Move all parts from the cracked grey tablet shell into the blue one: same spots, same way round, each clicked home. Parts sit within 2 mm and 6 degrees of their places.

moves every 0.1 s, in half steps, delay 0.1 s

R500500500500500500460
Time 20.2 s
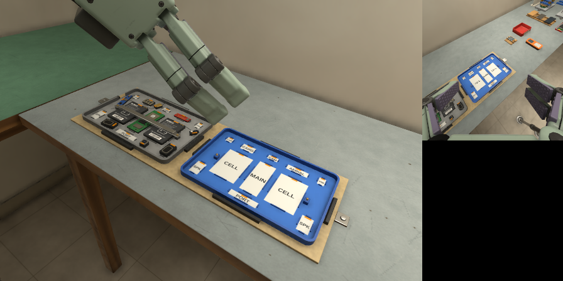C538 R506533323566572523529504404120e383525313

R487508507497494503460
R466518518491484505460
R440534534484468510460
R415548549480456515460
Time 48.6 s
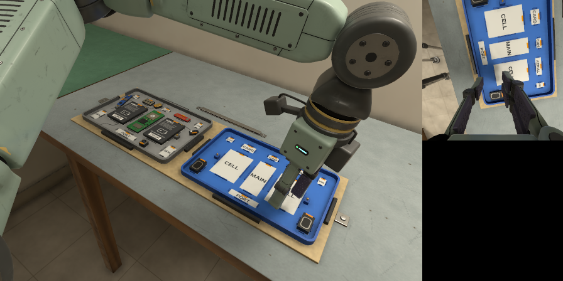C538 R534580328492599509576500565037e452516349

R397490564497558499500e366534494
R397494562498558501500e369540484
R395496562500558500500e375532470
R397500564502558499500e377528458
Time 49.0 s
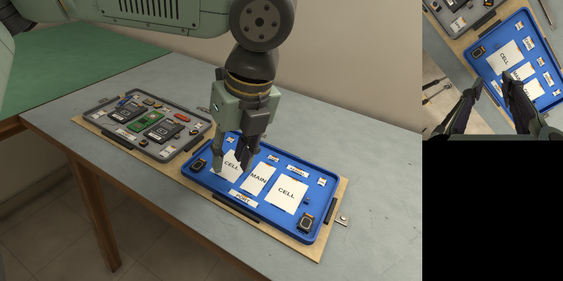C538 R512578342498599510596499528037e424523346

R397502564503558501500e385542456
R398506561503558501500e396554452
R397510564503558501500e402558445
R395514564504558501500
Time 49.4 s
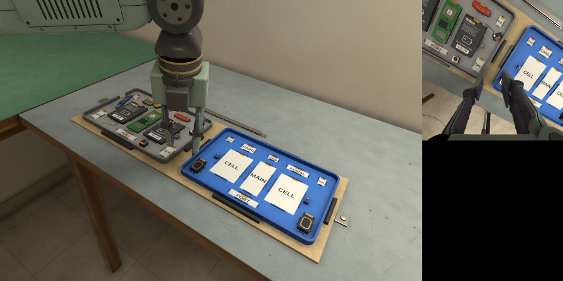C538 R490579355503599511599499486037e400534335

R408518558504552501500
R430520543505542502500
R456516526503528503500
R482508510
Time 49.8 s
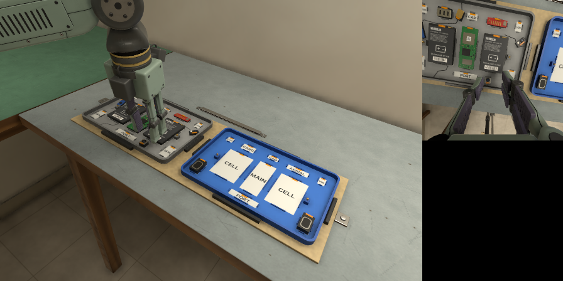C538 R475583364506599512591499458037e389542327

R497502503
hold
hold
R500506500500502500485
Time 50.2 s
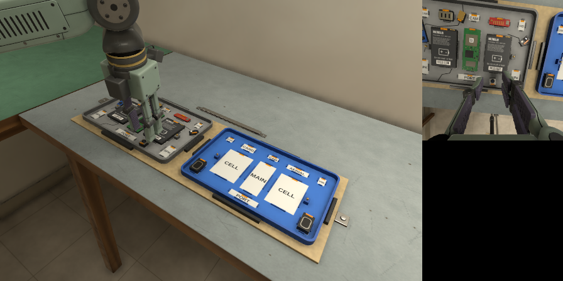C538 R474583365506599512590500455037e388543325

R500510500
R500514500500502500500
R500512500
R500512500
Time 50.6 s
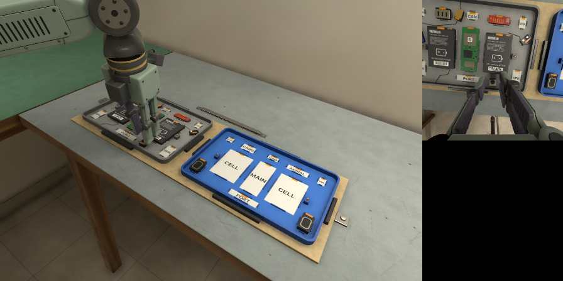C538 R474586365506599512589500454022e388544325

R500512500
R500514500
R500514500
hold
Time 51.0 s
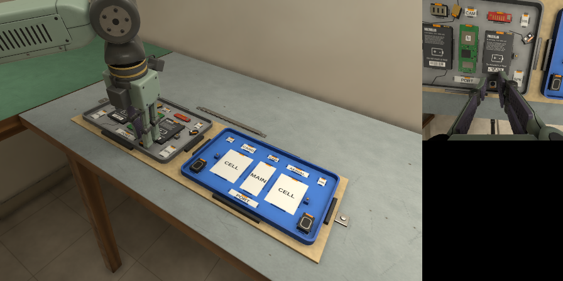C538 R474588365506599512589500454022e387545325

hold
hold
R500500500500500500478
hold
hold
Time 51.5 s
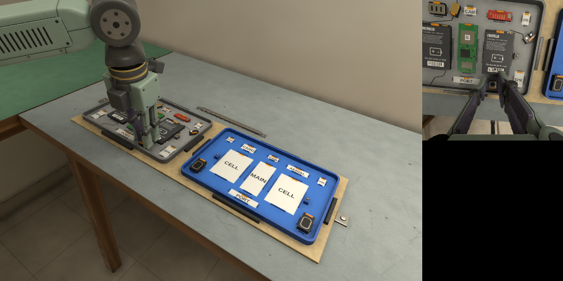C538 R474589365506599512589500454021e387546325

hold
hold
hold
R500490500
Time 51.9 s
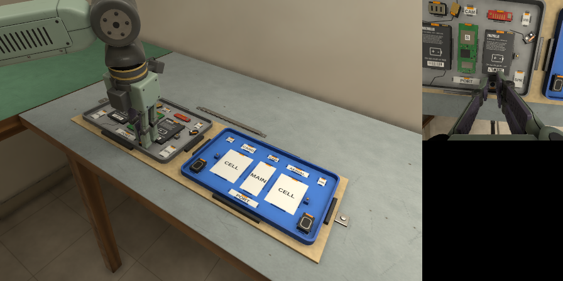C538 R474589365506599512589500454014e387546325

R500472500
R504466501500506500500
R509476501499516503500
R518486504500538506500
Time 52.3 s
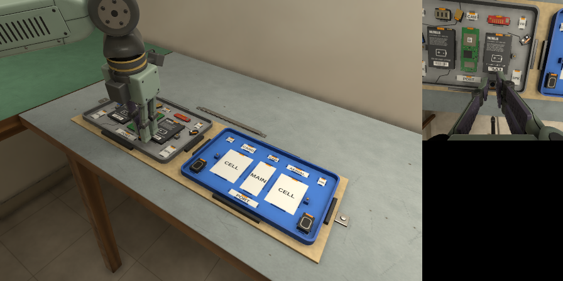C538 R474584365507599512588500453014e388544325

R532486506500564511500
R542486504498582511500e540468535
R544488506498588511500e541462532
R542490506497588510500e544484535
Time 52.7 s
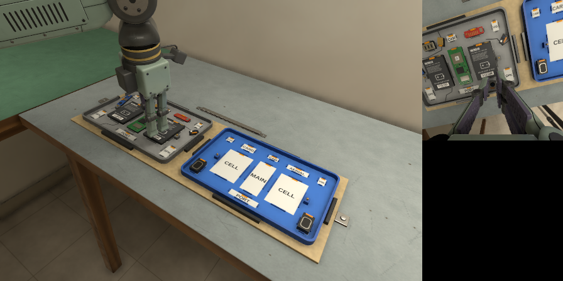C538 R481581366504600508554505416014e396538333

R542492506497590510500e546486535
R544494506496588508500e543472527
R544496506496590506500e546480528
R542498506496590506500e546490528
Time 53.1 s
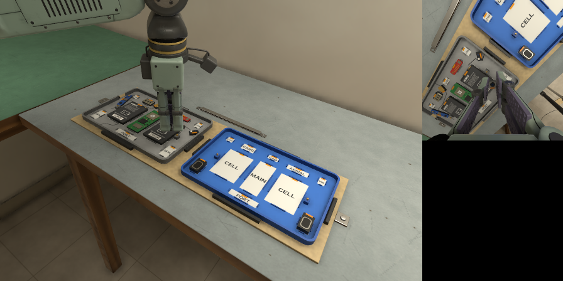C538 R489579367501600504499504400014e404534338

R542500506493588505500e547480524
R542500506493588505500e547488524
R544502506494590502500e548492523
R542506506492588501500e545490520
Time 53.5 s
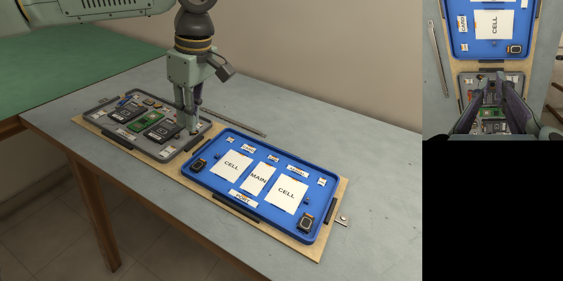C538 R499579369498600499438498422014e414531344

R542506506492588501500e548496521
R545506508491590499500e550506523
R542510506490590497500e548496517
R542512506490590497500e550498516
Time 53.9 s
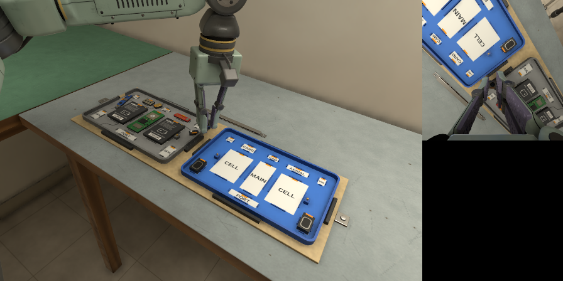C538 R509581370496600493401495484014e427531349

R542512506490590497500e551512518
R538516506490578495500e547500513
R529518505492560496500e534494507
R518512502495540498500e523498505
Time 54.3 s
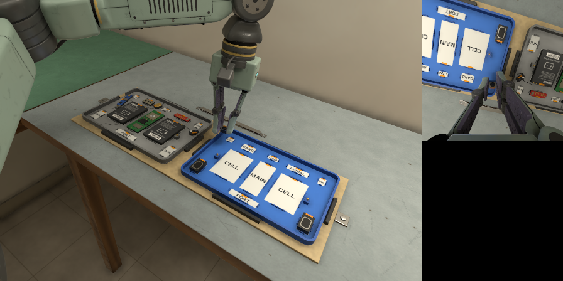C538 R517583371493599489407498538014e435531352

R509506501497518499500
hold
hold
R501500502
R503504503500500500500
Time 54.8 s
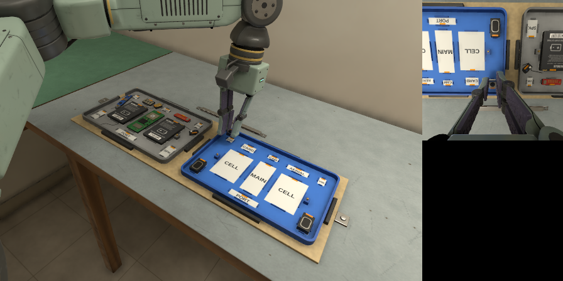C538 R519585372492599488416500554014e438531353

R503510501
R500514500
R500514500
R500514500
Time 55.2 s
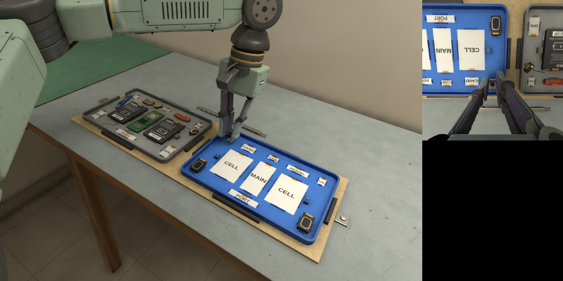C538 R520587372492599488416500554014e438532353

R500516500
R500518500
R500520500
R500526500
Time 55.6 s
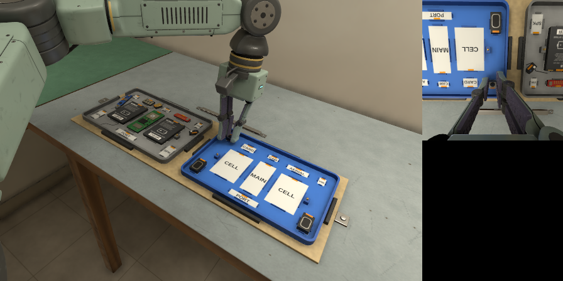C538 R520589372492599489416500554014e438533353

hold
hold
R500512500
R500500500
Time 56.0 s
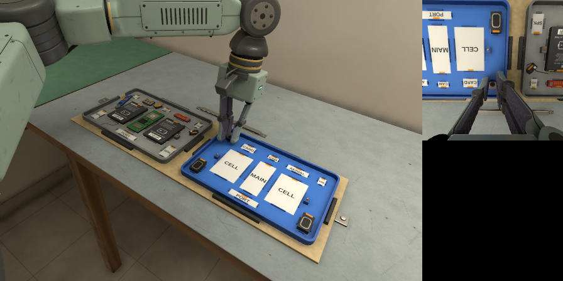C538 R520589372493599489416500554014e438533353

R500496500
R500494500
R500494500
hold
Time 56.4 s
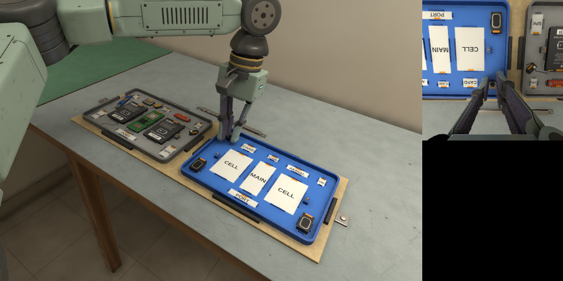C538 R520588372492599489416500554014e438533353

hold
R500502500
R500504500
R500504500
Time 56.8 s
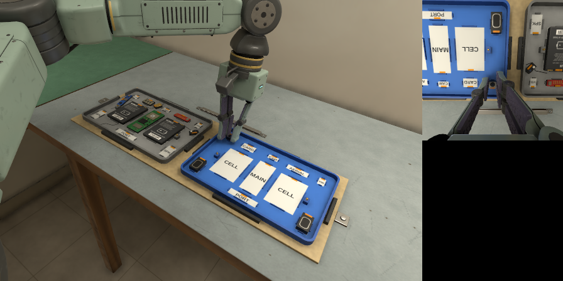C538 R520589372492599489416499554014e438533353

hold
hold
R500500500500500500510
R500500500500500500504
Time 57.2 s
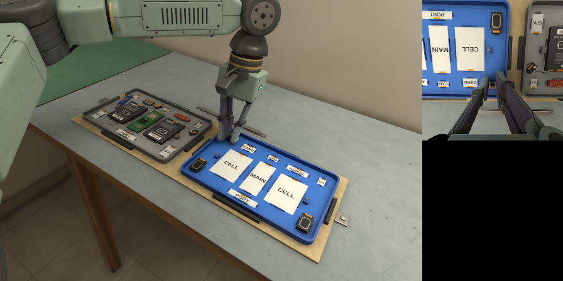C538 R520589372492599488416500554014e438533353

R500496500
R500482500
R500468500
R500474500
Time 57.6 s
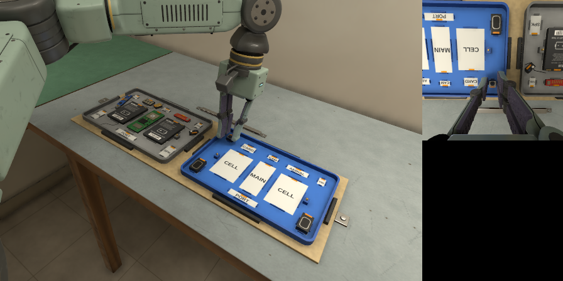C538 R520587372492599488416500554018e438533353

R500490500
hold
hold
R480490505503484501540
R457482511505464502540
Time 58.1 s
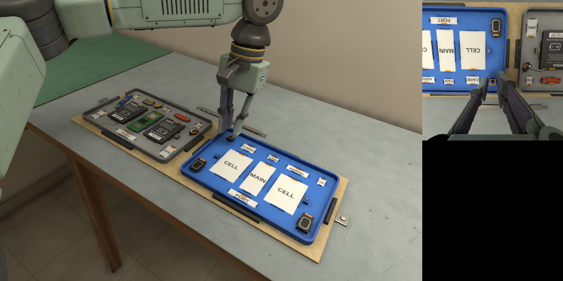C538 R520584372492599488416500554018e438531353

R432480517507440502540
R417484523510424503540
R409490525510418503540
R409496524510418503540
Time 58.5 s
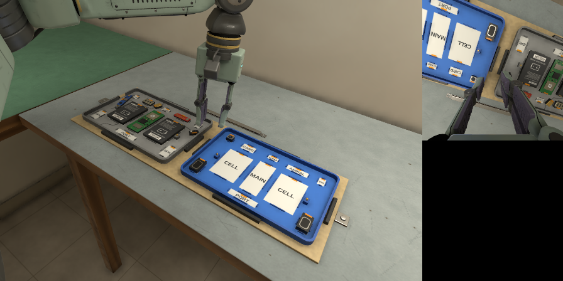C538 R507581376495599491401496516038e426527348

R405504525510414503540
R407510524509416501540
R405518525508414499534
R412522522508420497500
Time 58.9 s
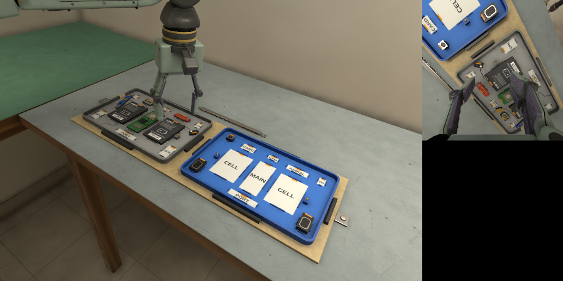C538 R487581381497600496411496455074e410523339

R424526520506432498500e452492460
R446526515504450499500
R471516508502474499500
R492506503500492500500
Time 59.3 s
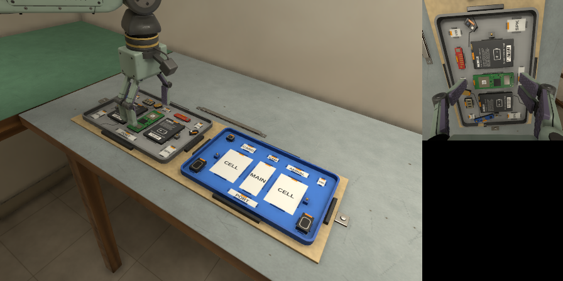C538 R471586385500600500443500418099e399522330

hold
hold
R500508500
R500516500
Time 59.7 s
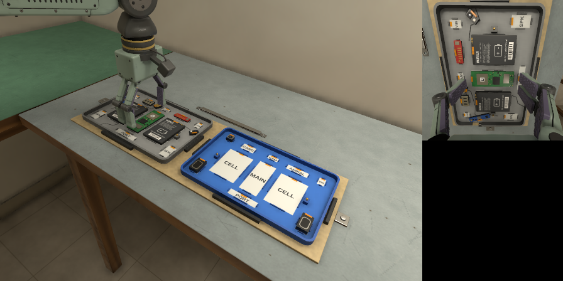C538 R470587385500600500446500416099e398523330

R500520500
R502520499
R502514499
hold
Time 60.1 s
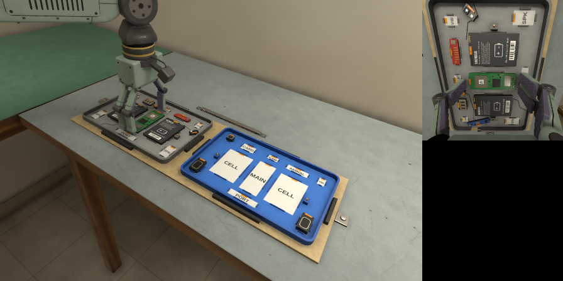C538 R470591385500600500446500416099e398524331

hold
hold
R500500500501500502481
hold
R500500500500500500500
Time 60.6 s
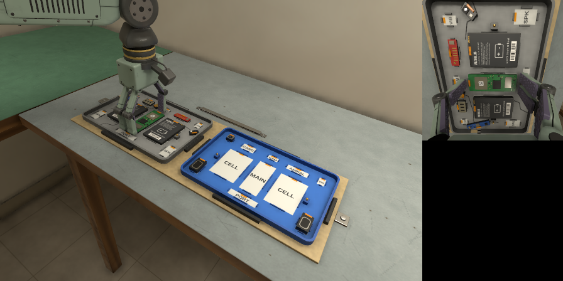C538 R470592385500600500446500416099e398524331

hold
hold
hold
hold
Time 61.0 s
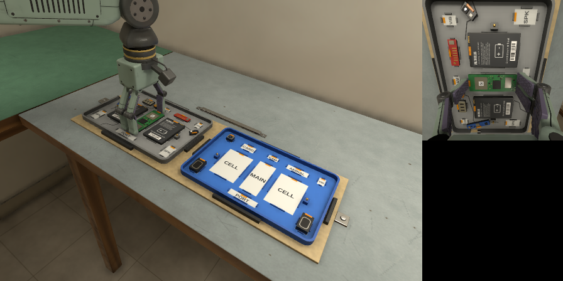C538 R470592385500600500446500416091e398524331

hold
R500490500
R500472500
R507464495
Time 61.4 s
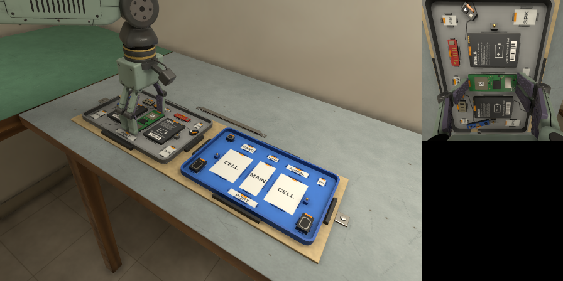C538 R470591385500600500446500416091e398524331

R519472487
R543482472
R576482452e528508526
R599480438e540512537
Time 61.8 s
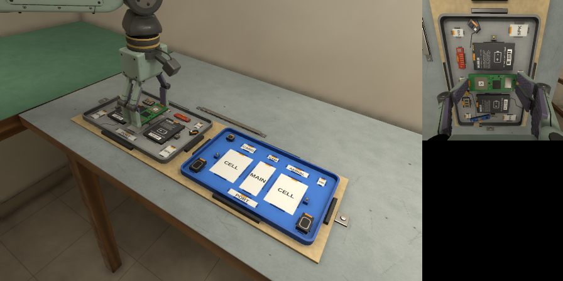C538 R477584381500600500446500416091e402521333

R604486434
R602492435
R602498435
R604502434e571518545
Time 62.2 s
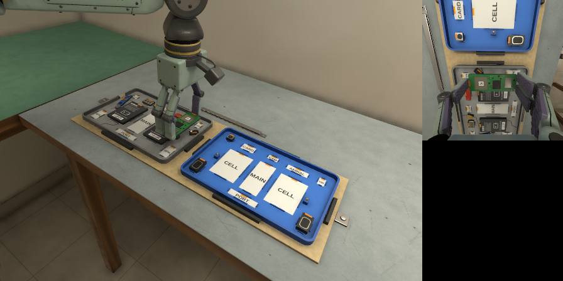C538 R496582369499600500446500416091e411520338

R604506434e578526547
R601512437
R602516435
R590520441
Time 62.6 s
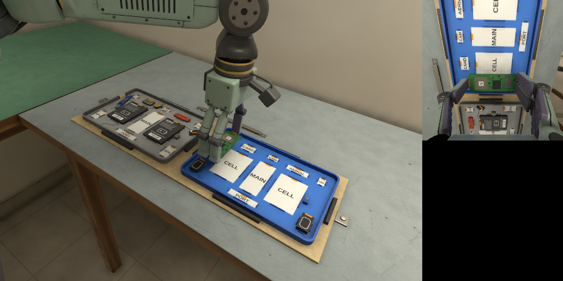C538 R518583355499600500446500416091e428522347

R569522455
R543518472
R518508490
R504502499
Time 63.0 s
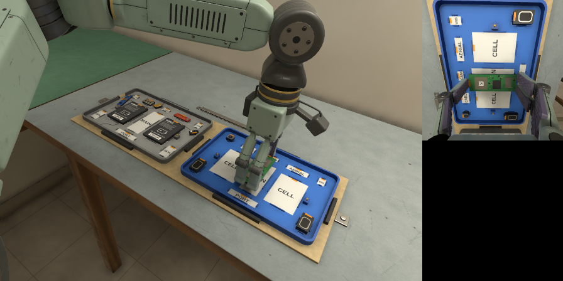C538 R534588344499600500446500416091e444523351

hold
hold
R497506499
R497512499500502500500
